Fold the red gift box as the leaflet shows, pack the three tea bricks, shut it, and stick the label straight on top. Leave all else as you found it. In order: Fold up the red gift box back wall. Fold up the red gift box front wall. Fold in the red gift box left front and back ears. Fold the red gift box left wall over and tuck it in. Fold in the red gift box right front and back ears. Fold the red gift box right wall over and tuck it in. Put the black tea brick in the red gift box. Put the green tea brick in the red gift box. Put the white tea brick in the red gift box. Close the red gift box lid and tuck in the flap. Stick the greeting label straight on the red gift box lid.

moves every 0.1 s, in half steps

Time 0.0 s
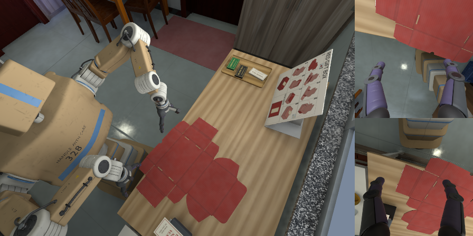C562 R430709279500600500534500594126t500426646i500574647e404620236 L470700354500600500466500406126t500575646i500426647e449611401

R498498498 L496496500
R498496498 L498496498500492500500
R500496494500500498500 L498498498500482502500
R502494490502502496500 L500498496498466504500
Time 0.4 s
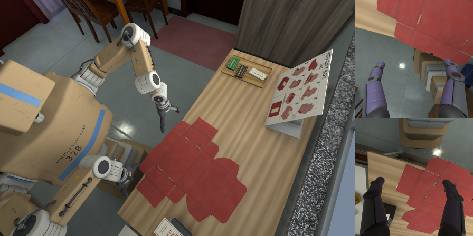C562 R430709279500600500534500594126t500426646i500574647e404620236 L471700354499600500474500403126t500575646i500426647e449612401

R504494484 L500496494498450506500
R506490480502502496500 L502496490498436506500
R508490476502502494500 L502496488496430508500
R510488472502504494500 L502496486496428508500
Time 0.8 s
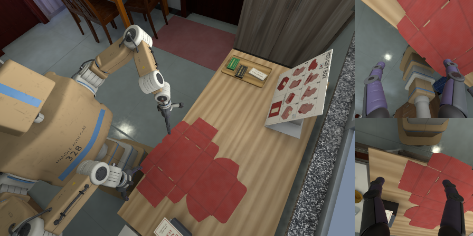C562 R432708274504600502535497594126t500426646i500574647e402619232 L471700352495600496519497402126t500575646i500426647e450614402

R512486470502504494500 L504496484496428508500
R516484464502504492500 L506496482498428508500
R518484462502504490500 L508496480498428508500
R518484460504504490500 L508496476498428508500e504504488
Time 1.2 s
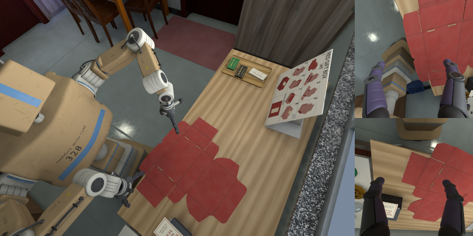C562 R436705267509600503538493592126t500426646i500574647e399618225 L473699348492599491566498425126t500575646i500426647e452618401

R516484458504506492500 L510494472496428508500e500496486
R516484458502506492500 L510494470496430508500e504502484
R518484458502506490500 L512494466496428508500
R520484460504504490500 L514494464496426508500
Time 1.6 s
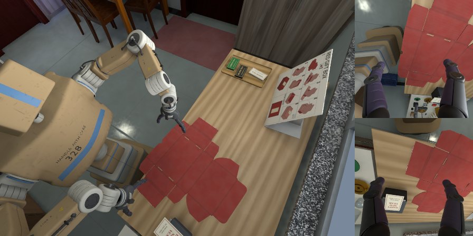C562 R441702259516599505541489591126t500426646i500574647e395618219 L476699342493598484594502466126t500575646i500426647e452618399

R518484460504504490500 L514494462496428508500
R518482460504504490500 L514494460496428508500
R518484460502504490500 L514494460498428508500
R518484464502504494500 L516494458498428508500
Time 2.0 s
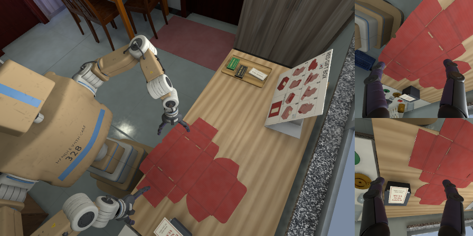C562 R445699251522597507542484589126t500426646i500574647e390618212 L480698334496598480598507517126t500575646i500426647e454621395

R516486466 L518492454496428506500e504506464
R514486470500502498500 L518494454496428506500e500498460
R510488474 L518492450496428506500e498496454
R508490478 L518492450496428508500
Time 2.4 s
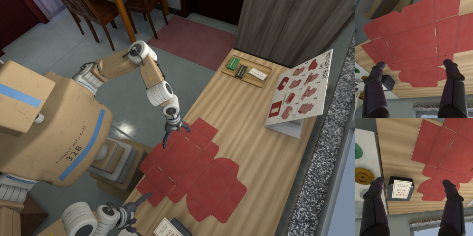C562 R448697245523597508543483589126t500426646i500574647e388618210 L485697323503597477577513563126t500575646i500426647e454621387

R508492482 L518492452496434508500
R506492488 L516494460496446506500
R504492492 L512496470498460502500
L504496484498476500500
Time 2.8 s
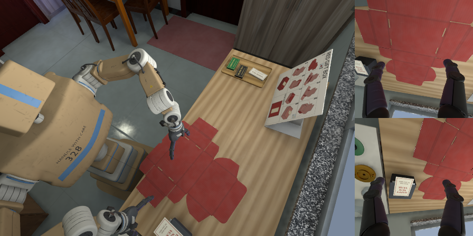C562 R450696242523597508543483589126t500426646i500574647e388618210 L488696316507597477550516585126t500575646i500426647e454623378

R498496500
L498496502
hold
L498498502500500500500
hold
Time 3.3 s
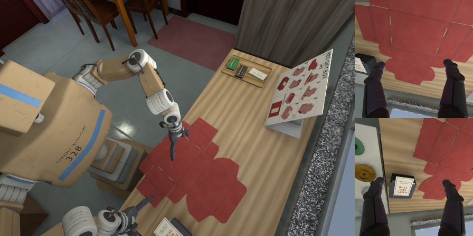C562 R450696242523597507543483589126t500426646i500574647e388618210 L488696315507597477548517586126t500575646i500426647e454623378

hold
R496496502
hold
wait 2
B500504498
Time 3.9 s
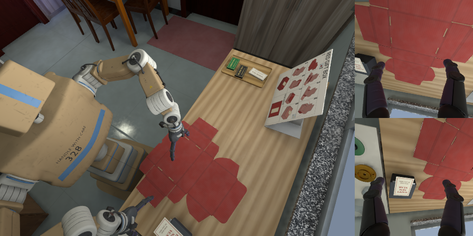C562 R450696242523597507543483589126t500426646i500574647e388618210 L488696315507597477548517586126t500575646i500426647e454623378

B499513494
R498496506 B498525487
B498538481
B498549476
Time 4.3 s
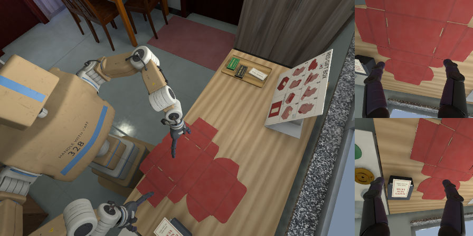C562 R449696248523597507546483587126t500426646i500574647e387618219 L490696320507597477551517584126t500575646i500426647e459623384

B498558471
B497565467
B497566467
B497566467
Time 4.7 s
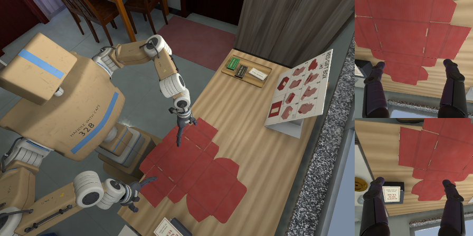C562 R451696265524597504553483583126t500426646i500574647e385618240 L498696332504597476558517580126t500575646i500426647e471623398

B498564468
B498558471
B498548476
B498538481
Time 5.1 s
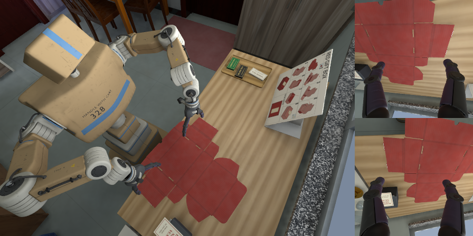C562 R453696280524597502560483578126t500426646i500574647e385618260 L506696343502597476565517574126t500575646i500426647e484623411

R494498496 B498525487
B499512494
hold
hold
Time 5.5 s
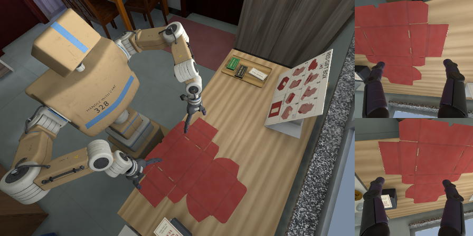C562 R453696283524597502562483577126t500426646i500574647e385618266 L507696346502597476566517573126t500575646i500426647e488623414

hold
hold
hold
hold
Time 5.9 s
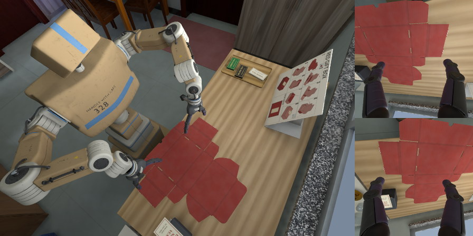C562 R453696283524597502562483577126t500426646i500574647e385618266 L507696346502597476566517573126t500575646i500426647e488623414

hold
R498502502e508520496 L498502502e500514492
R498514502e514560486 L498514502e506542490
R498530502e518594482 L498532502e510570488
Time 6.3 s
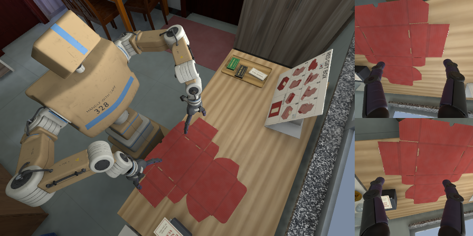C562 R453698283524597502562483577126t500426646i500574647e386622265 L507698346502597476566517573126t500575646i500426647e489626414

R498538500e518598486 L498538502e510578488
R498528502e512564496 L498528504e504554490
R498510502 L496510504
hold
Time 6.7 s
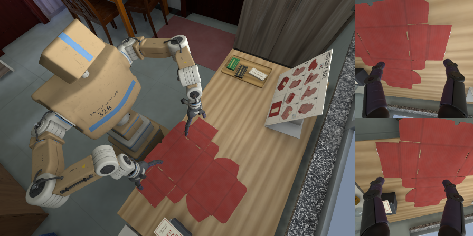C562 R453703283524597502562483577126t500426646i500574647e388636263 L507703346502597476566517573126t500575646i500426647e491638413

hold
hold
hold
R510510496494500494500e502502500 L506510492494500494500
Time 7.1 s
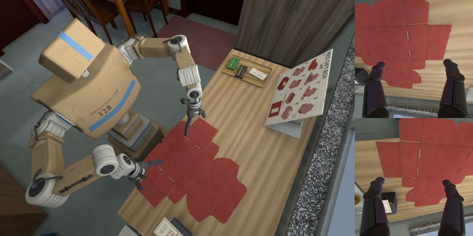C562 R454703283524597502562483577126t500426646i500574647e388636263 L507704346502597475566517573126t500575646i500426647e490637413

R522524490488500486500e502500500 L514524478488500486500e506512510
R540542482480500476500e502506500 L524542462480500476500e512524514
R554558472472500468500e508524498 L532556448472500468500e514542518
R564568468468500462500e514554496 L538566438466502464500
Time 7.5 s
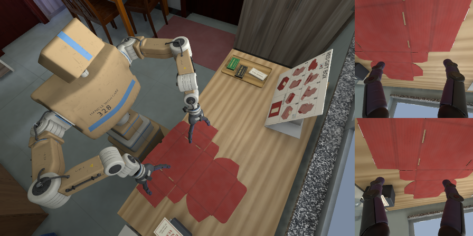C562 R463713278541590487559485579126t500426646i500574647e389637263 L514713336519590462570515570126t500575646i500426647e492642416

R566570468468500460500 L540570436466502462500
R552568474474500468500 L532568450472500470500
R534566480482502478500 L522564466480500480500
R516552490490500488500 L512550484490500490500
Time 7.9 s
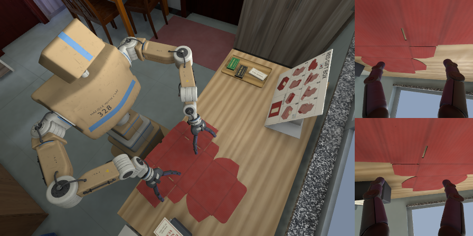C562 R474727272556579474557487581126t500426646i500574647e392650262 L520727326533579448573514567126t500575646i500426647e494655416

R504540496496500494500 L504540494
R500522500 L500522500
L500508502498500498500
hold
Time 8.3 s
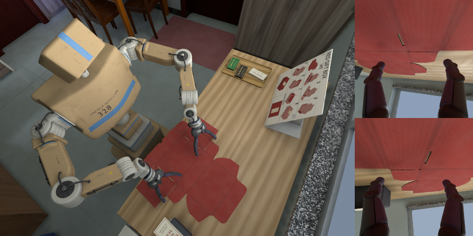C562 R474731272557578473557486581126t500426646i500574647e392655262 L521732326534578447573513567126t500575646i500426647e494660416

L498498502
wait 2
L498494502
hold
L498494504
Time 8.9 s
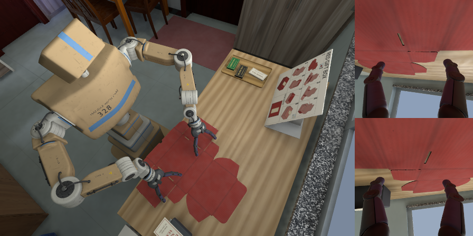C562 R474731272557578473557486581126t500426646i500574647e392655262 L521731326534578447573513567126t500575646i500426647e494660416

hold
L498496502
hold
R498500500 L498498502
R498504502 L498504502
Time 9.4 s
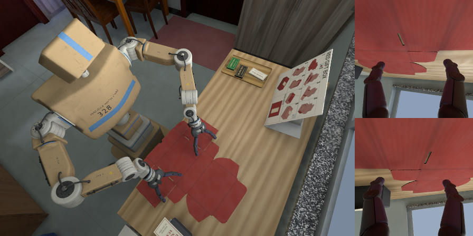C562 R474732272557578473557486581126t500426646i500574647e392655262 L521731326534578447573513567126t500575646i500426647e494659416

R498508502 L498508502
R498508502 L498508502
R498508502 L498508502
R498508502 L498508502
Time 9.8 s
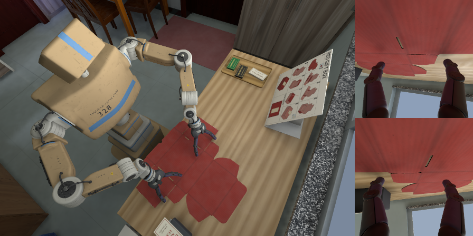C562 R474734272557578473557486581126t500426646i500574647e392656262 L521734326534578447573513567126t500575646i500426647e494661416

R498508502 L496508502
R498508502 L496508502
R498508502 L498508502
R500508502 L498508502
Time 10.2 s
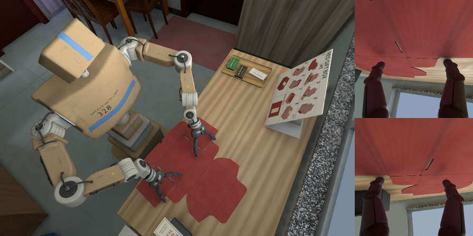C562 R474736272557577473557487581126t500425646i500574647e392658263 L521736326534578447573513567126t500575646i500426647e493662416

R498496502 L498494502
hold
hold
hold
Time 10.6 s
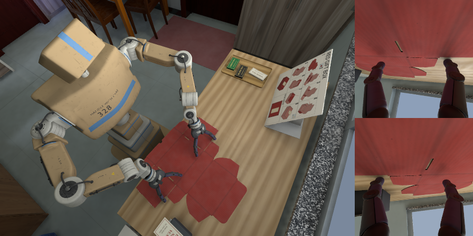C562 R474736272557578473557487581126t500425646i500574647e392658263 L521735326534578447573513567126t500575646i500426647e493662416

hold
hold
R498498510 L488498498
R498498518 L478498498498498500500
R494498524500498500500 L470498504
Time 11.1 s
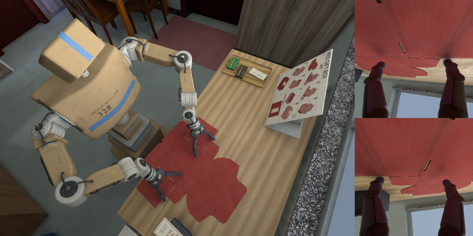C562 R474736274557577473557487581126t500425646i500574647e393658263 L519735326534578447573514567126t500575646i500426647e493662416

R488498526 L468498514500496500500
R478498528502496500500 L458500526500494500500
R468498528502494500500 L450500534500494500500
R458498532500492500500 L444500542500492502500
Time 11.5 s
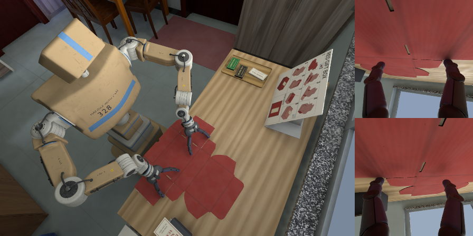C562 R470736279558578475554486583126t500425646i500574647e392658263 L511735330537577448571513570126t500575646i500426647e494663419

R454498534500490500500 L440500546500490502500
R456498532500490500500t500501501 L442500542500490502500e502500506
R460498530502492500500 L448500538500492502500
R470498522502496500500t500501500 L460500528500494502500
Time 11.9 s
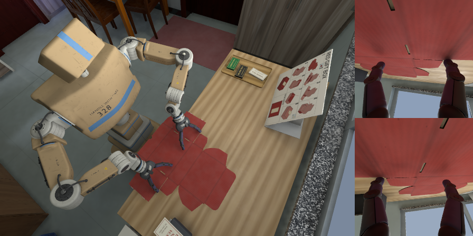C562 R462736285560577479548486586126t500425646i500574647e388658260 L500735338539577450566514574126t500575646i500426647e495663421

R480498516500496500500 L472500522
R490498510 L484500512t500499501
hold
hold
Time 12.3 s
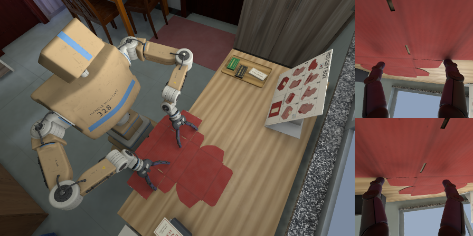C562 R459736287560577480547487587126t500426646i500574647e388658260 L496735341540577451565514574126t500575646i500426647e495664421

L498500502500498502500t500498500
hold
hold
R500484500e502486500 L502482502
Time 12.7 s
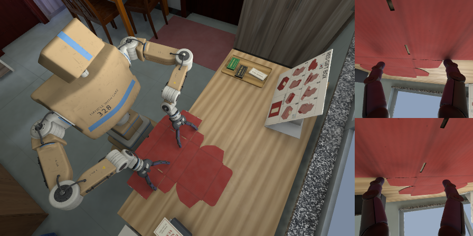C562 R459736287560577480547487587126t500425646i500574647e388658260 L496735341540577451565514575126t500575646i500426647e495664421

R500470498e502474500 L508462502498500502500t500494500i500506500
R498456504500496500500 L520446502490500506500t500487500i500512500
R496454514498490498500 L528444502480498512500i500512500
R494466536494478494500t500499500 L536454504468498522500t500491500i500511500
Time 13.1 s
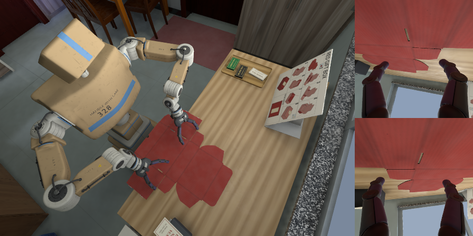C562 R459728288561577482544486589126t500426646i500574647e387653260 L500727341537576446564521574110t500563646i500437647e496660427

R490484556490464492500 L540462504458498528500t500494500i500511500
R488496568490456492500 L544466504450496530500t500495500i500511500
R486500572490454492500 L544468504448496530500t500495500i500511500
R485502574490454490500 L546468502448496530500t500494500i500511500e483538580
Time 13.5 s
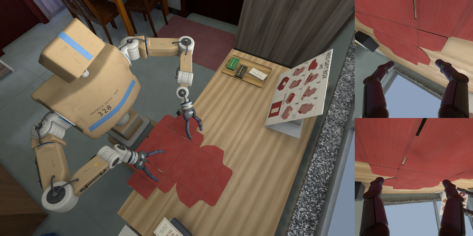C562 R457727301568573495517491598126t500425646i500574647e385655258 L508720341525562426554555564090t500556646i500449647e496667448

R486502572490454490500 L546470502448496530500t500493500i500510500e484532558
R486502568492454490500 L544470502448496530500t500492500i500504500e482540544
R488506564492456490500 L542474502448498530500t500492500i500504500e482546526
R490520548494468492500 L538486494454498528500t500492500
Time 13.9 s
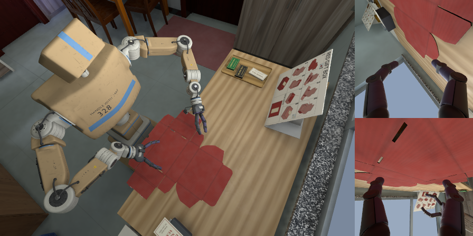C562 R455728315572568512485498599126t500425646i500574647e381662257 L517713341516537408537584540073t500547646i500457647e493674458

R494534528498484496500 L530504486462496522500t500498500i500512499
R496538510 L516520478476498512500i500501500
R498530502 L504526478490498504500t500493499i500508499
R496514500 L496516486t500497500i500495500
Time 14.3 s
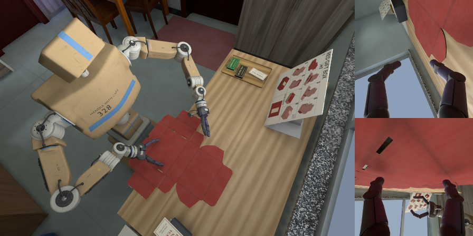C562 R455735319572568517478500597126t500425646i500574647e379671257 L522716337514522403527593525063t500543646i500463647e491682454

Li500496500
R498498502
Lt500501500
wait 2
L498498500
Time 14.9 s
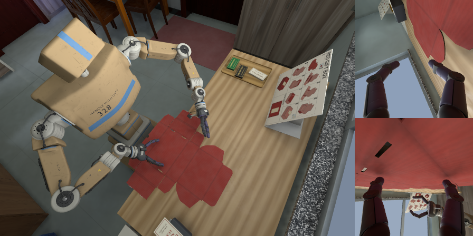C562 R455736319572567517478500597126t500425646i500574647e379672257 L522717336515522403527593525065t500541646i500460647e491682454

R498498498
hold
hold
hold
R496508500e500504500 L498500500
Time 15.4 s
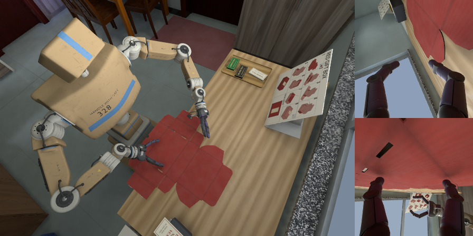C562 R455736319572567517478500598126t500425646i500574647e378672257 L522717336515522404527593525065t500541646i500460647e491682454

R496516500498500498500e496514502 L498504500
R498512502494498490500e488526502 L496508500
R498504504490498484500t500501500e478540504 L496510500
R496504504486500480500 L496512500
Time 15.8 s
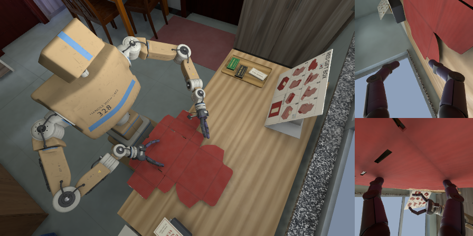C562 R454738319577562515477505597126t500424646i500574646e376676257 L522720336515522404527593525065t500541646i500460647e490684453

R494504504484500480500 L498510500
R494504502486500480500 L498508500
R496504500488502484500 L498506498
R496504498490502490500t500502501 L500504484
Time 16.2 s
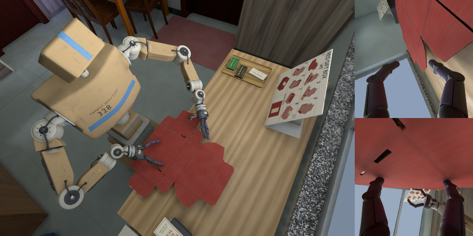C562 R454738320584553510479516596126t500425646i500575646e370687260 L522722336515522403527593525065t500541646i500460647e490685452

L504506466
Ri500498501 L506508444
L508512432
L508512432
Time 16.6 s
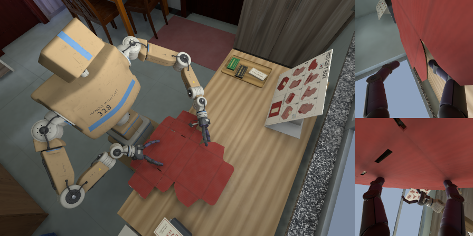C562 R454738319585553509479517596126t500426646i500576646e370689261 L523724324514521403527593525065t500541646i500460647e490687441

R498504500500500502500i500497501 L506506444500500500500
R500502502506500510500 L500488470498508496500
R502502500512500520500i500496501 L492470496498518492500
R504502498516500528500i500497501e542424482 L488458514496524488500
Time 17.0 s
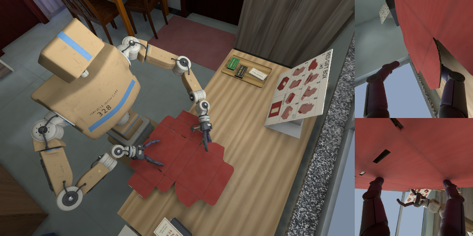C562 R454738320580559513478509597126t500425646i500574646e372684259 L523722319507520402533592521066t500542646i500460647e490687433

R502504494518500530500t500502501 L482450518494528486500
R498504494512500522500 L474442526494536482500
Rt500503501 L462430534492546478500
Rt500502501 L450426542494550474500t500497500
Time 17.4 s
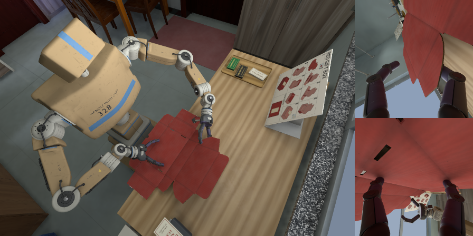C562 R455737319573566516477501597126t500425646i500574646e377674257 L517710324483515403548587506067t500543646i500460647e493680437

L438432548494550468500
Rt500502501 L426440553496546460500t500496500e518432534
Ri500497502 L418454557498540456500
L412470561500538454500t500495500
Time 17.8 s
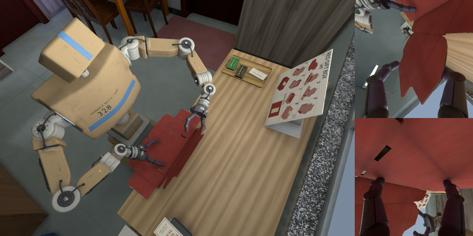C562 R455738319573566517476501597126t500426647i500575647e377674257 L501700336461522411570570486067t500543646i500460647e496667445

L410486563500534454500
L410500561500528456500
L410514559502520460500t500496499
Rt500499500 L414530557504516462500e490470546
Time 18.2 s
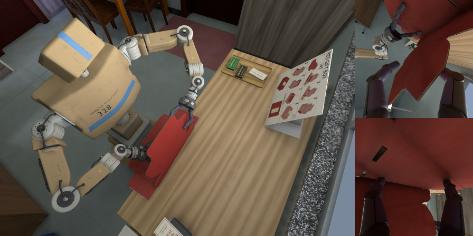C562 R455738319573567517476500597126t500427647i500574647e377674257 L483702348455536418585546474064t500539646i500460647e496658457

Rt500499499 L424538551502514466500
Rt500498499 L442536540502512472500t500499500
Ri500497501 L462526526502508482500
L480514514502504490500t500501500
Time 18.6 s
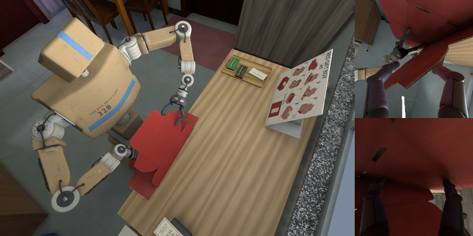C562 R454738319573567518476500597126t500427646i500574647e377674257 L473709356457544421590531468063t500539646i500460647e494655464

Ri500497500
Rt500498499 Lt500501500
Lt500501500
R498504496 L500494498
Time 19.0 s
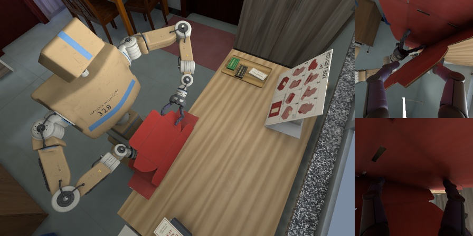C562 R455738319573567517476500597126t500426646i500574646e377674257 L472709356457545422590531468064t500540646i500460647e494655464

L510486490500498506500t500501501
L526476480500496516500t500501501
L548464464500492526500
L566458450500488534500t500501500
